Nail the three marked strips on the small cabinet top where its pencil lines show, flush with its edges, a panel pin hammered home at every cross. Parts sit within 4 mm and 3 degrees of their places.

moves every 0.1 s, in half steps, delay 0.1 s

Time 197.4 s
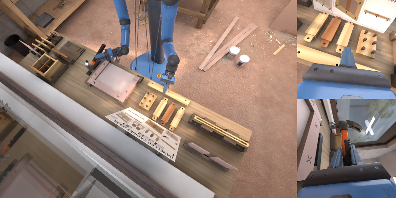C570 R384707412409487460518402493028e433716515 L513721339473565429407501536000e524716453

L500500500
R502486503495500504500
R512426516476498511500
R519400524468496515500 L500500500500498500500
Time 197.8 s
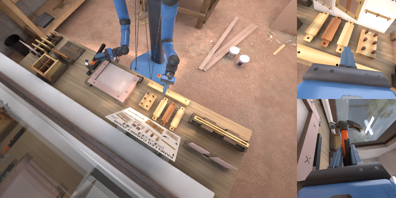C570 R384704412410484461519402496028e433716515 L513721339473565429407501536000e524716454

R496550495515496496500 L501498502
R477686470558498480500
R495532497509500498500
R521334527446500519500
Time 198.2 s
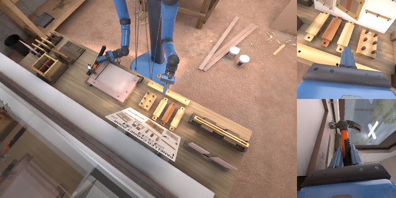C570 R383715411410492457516402485028e433716516 L513721339474565429406501535000e524716454

R506456508485500507500
R483654478549502485500
R485604484531502491500
R500458500485500504500
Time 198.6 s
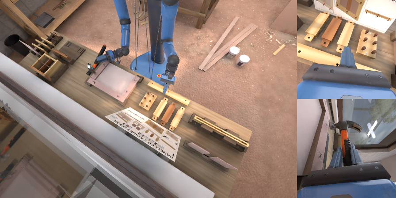C570 R383716411410492458516403485028e433716516 L514721339474565429406501535000e524716454

R505432503481500508500
R505472503491500505500
hold
hold
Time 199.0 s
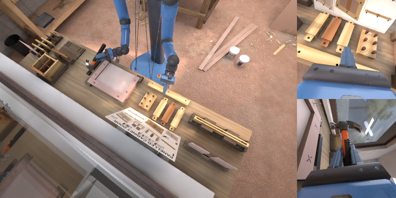C570 R384707412410486459519402494028e433716516 L513721339474565429406501535000e524716454

hold
hold
R499478496497498502500
R500458487494494502500
